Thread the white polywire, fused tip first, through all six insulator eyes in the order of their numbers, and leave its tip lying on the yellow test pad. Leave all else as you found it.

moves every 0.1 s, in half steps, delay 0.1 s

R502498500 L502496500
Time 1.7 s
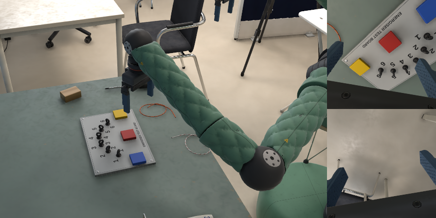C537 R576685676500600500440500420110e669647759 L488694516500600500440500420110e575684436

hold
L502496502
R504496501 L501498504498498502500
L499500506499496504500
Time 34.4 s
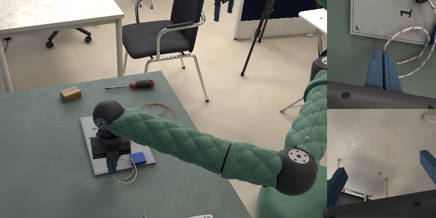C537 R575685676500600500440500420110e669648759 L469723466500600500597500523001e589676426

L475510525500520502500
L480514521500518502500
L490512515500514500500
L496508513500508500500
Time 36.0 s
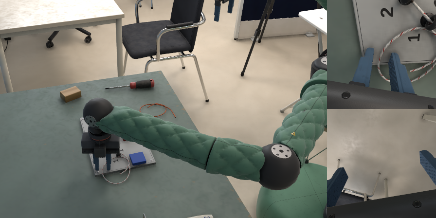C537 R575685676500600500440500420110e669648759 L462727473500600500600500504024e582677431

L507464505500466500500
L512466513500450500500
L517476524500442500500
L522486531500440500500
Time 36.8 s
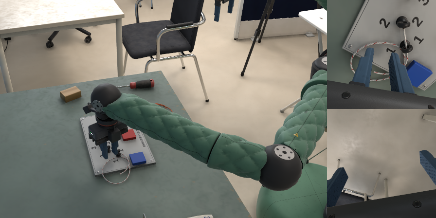C537 R576685676500600500440500420110e669648759 L467720481500600500575500566024e583677430

L524500529500448500500
L517498524502458500500
L512498517502470500500
L509498511500480500500
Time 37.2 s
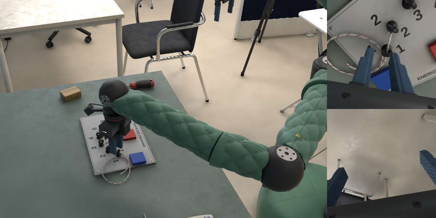C537 R576685676500600500440500420110e669648759 L472720487500600500544500590024e584677429

hold
hold
hold
L497502504510504497500
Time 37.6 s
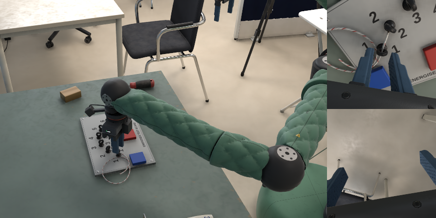C537 R575685676500600500440500420110e669648759 L472721489500600500536500593024e584677429

L489510507519506492500
L487516508521506491500
L487514508519506492500
L495506505511504495500
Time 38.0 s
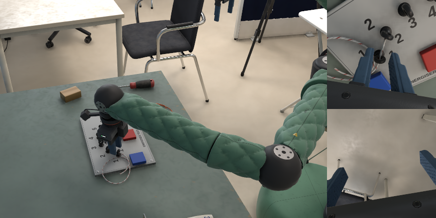C537 R575685676500600500440500420110e669648759 L470723490505599511539488591024e582677430

hold
hold
hold
L502498500487502496491
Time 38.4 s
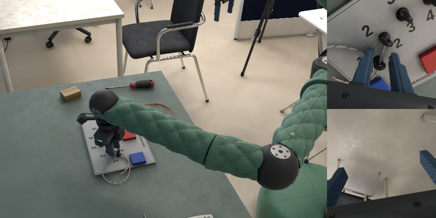C537 R575685676500600500440500420110e669648759 L469725490508598516540483590024e581677431

L502500500475504491500
L502502504470504490500
L504500501470504490500
L504496499481502492500
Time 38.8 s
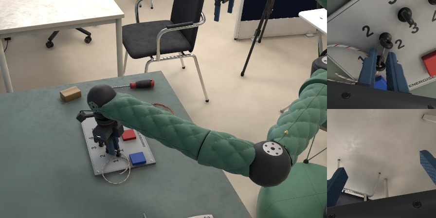C537 R575685676500600500440500420110e669648759 L469725491513599501542494591015e576678435

hold
hold
L502496500500500500485
hold
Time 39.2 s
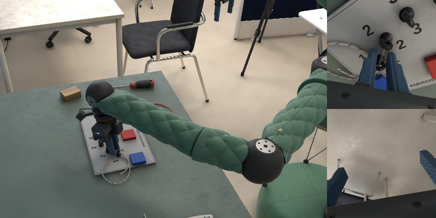C537 R576685676500600500440500420110e669647759 L469725490517598493542500591015e573678437

hold
hold
L504496499500500502500
L504494499503500510500
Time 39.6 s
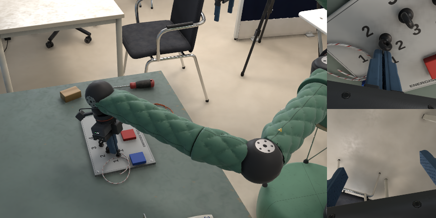C537 R576685676500600500440500420110e670648759 L469726491517598493542500591002e573678437

L502492500508498519500
L502492500511498523500
L502492500511498521500
L502494502506498513500
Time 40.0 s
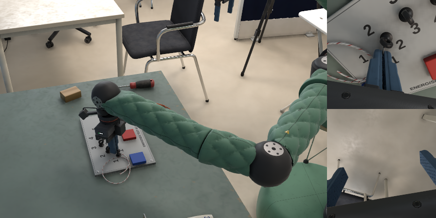C537 R576685676500600500440500420110e669648759 L469725490505600497542500591002e579677433

hold
hold
L502496500
R504498499
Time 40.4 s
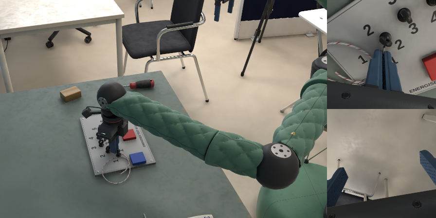C537 R576685676500600500440500420110e669648759 L469725491500600500541500591002e581677431

hold
L500496502500504500500
L494496503500512500500
L490496503500518500500
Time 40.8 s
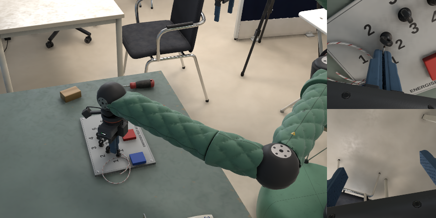C537 R576685676500600500440500420110e669648759 L469725490500600500542500591002e581677431

L490496503500518500500
L494498503500514500500
hold
L502496500500502500513
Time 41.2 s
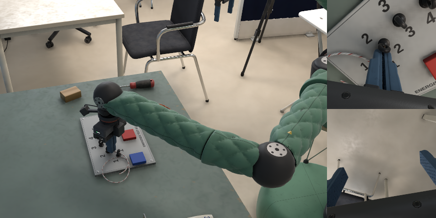C537 R576686676500600500440500420110e669648759 L467725491500600500553500585002e579677432

hold
hold
hold
L506496499500494502500
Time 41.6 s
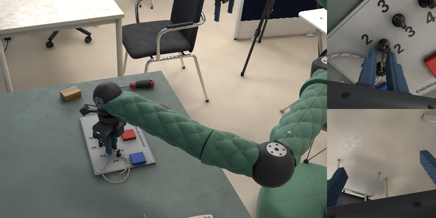C537 R576686676500600500440500420110e670648759 L467725491500600500553500585015e579677432

L510496497500486500500
L514498496500480500500
L516498498500478500500
L512498498500482500500
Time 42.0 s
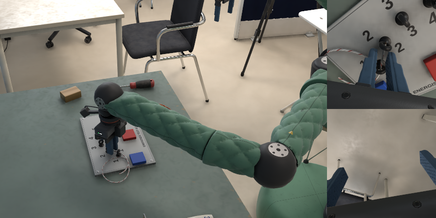C537 R576686676500600500440500420110e670648759 L468725491500600500545500589015e580677432

L506496499
hold
hold
L502496502
L500496502500500502485
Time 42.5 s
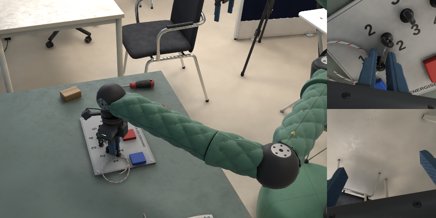C537 R576686676500600500440500420110e669648759 L469725490500600500538500592015e581676431

hold
hold
hold
hold
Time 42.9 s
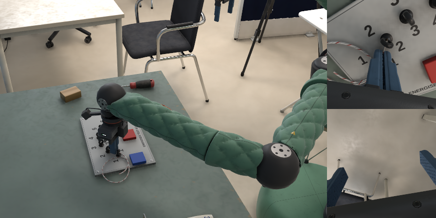C537 R576686676500600500440500420110e669648759 L469725490500600500538500592001e581676431

L498496502500508500500
L492494503500516500500
L491494505500518500500
L493494505500518500500
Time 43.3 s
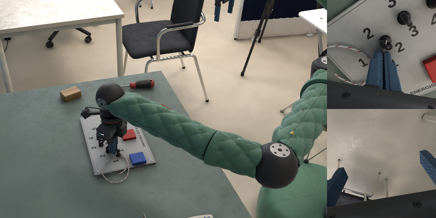C537 R576686676500600500440500420110e669648759 L468725491500600500544500590001e580677432

L496496502498512500500
L500496500498504500527
hold
hold
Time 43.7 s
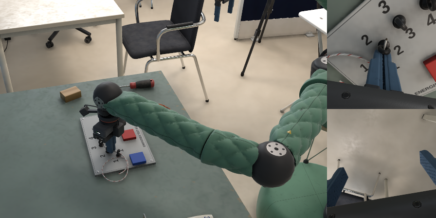C537 R576686676500600500440500420110e669648759 L466725491500600500551500586001e579677433

hold
hold
hold
L502496500502500500500
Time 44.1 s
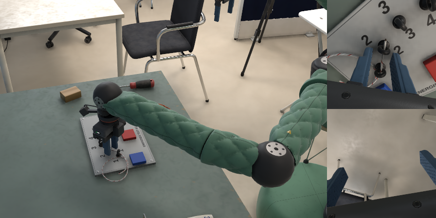C537 R576686676500600500440500420110e670648759 L466725491500600500551500586028e579677433

L491496507511496495500
L480496515519494488500
L474496519522494485500
L476496517521494487500
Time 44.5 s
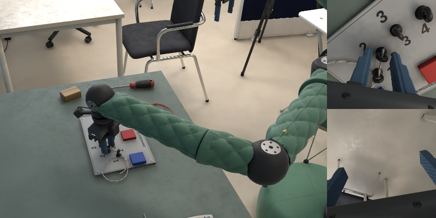C537 R576685676500600500440500420110e670648759 L463725494506599510548489587028e576677435

L487494510513496492500
hold
hold
L502496500
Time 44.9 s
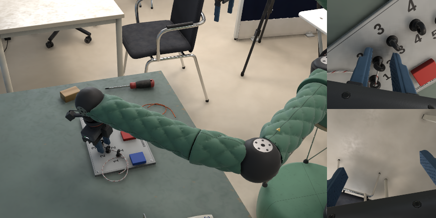C537 R576686676500600500440500420110e669648759 L460725495511598518545479587028e572678438

L500498500500500500487
hold
L502498502
L502496502500500500485
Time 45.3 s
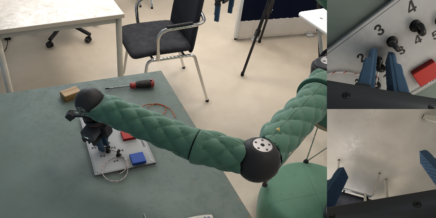C537 R576686676500600500440500420110e670648759 L460725495511598518545479587015e572678438

L502496500
L502496500500498502500
L500492500504492512500
L494488501509486523500
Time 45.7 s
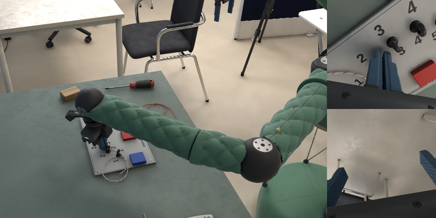C537 R576686676500600500440500420110e670648759 L460725495510598518545479587002e572678438

R504496499 L494486499511482527500
Re489502495 L492488501511480527500e531504478
L488486502509482525500
L482482504509484523500
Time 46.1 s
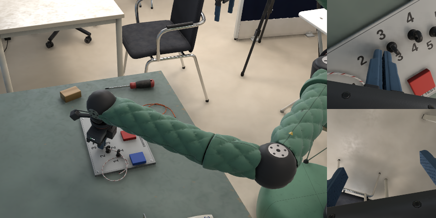C537 R576685676500600500440500420110e670647759 L458724495488596526536480591002e580677432

L480486505506490513500
R502498502 L481488506503496506500
L489492505
L498494502500500500522
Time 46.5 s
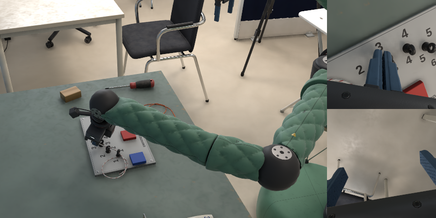C537 R575686676500600500440500420110e670647759 L453721496478594528532480593002e582678431

hold
hold
L502496502
hold
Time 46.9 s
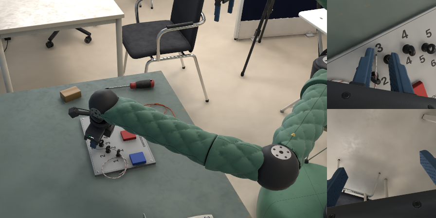C537 R576685676500600500440500420110e669647759 L453721496478594528532480593024e581678431

hold
hold
hold
L509496493491500489491
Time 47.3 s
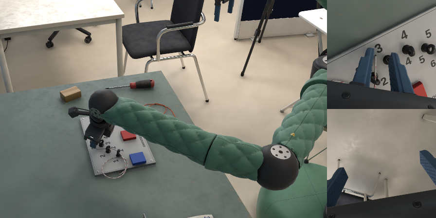C537 R576686676500600500440500420110e670647759 L453721496478594528532480593024e581678431

L514498486481500476500
L516500486476500473500
L517500488476498471500
L517504492476498471500
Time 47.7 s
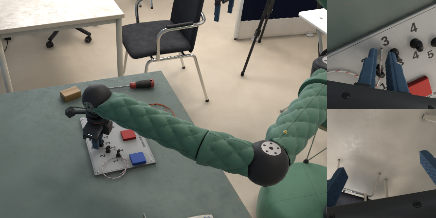C537 R575686676500600500440500420110e670647759 L455722494494599515530487595015e576678435

L516508500476500471500
L517512504476500471500
L515512504479500475500
L510504503486500484500
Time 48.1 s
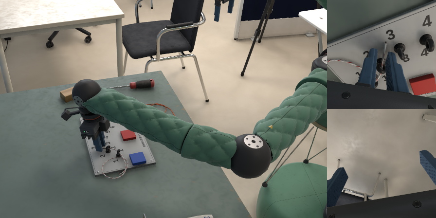C537 R576686676500600500440500420110e670647759 L458725494515599498527497596015e567679442

hold
hold
R504496499
hold
